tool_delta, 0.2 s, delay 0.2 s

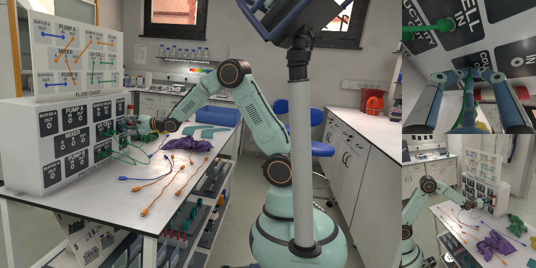R -333 307 1185, -93 24 29, 9 -62 78, 6, tips 0 -10 146, 9 5 145, -11 6 146. Base. Camera 455, 2 25 97, 100 -8 0

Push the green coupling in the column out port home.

R500500503500500500539t500535472i462478459m541476456 B500500500
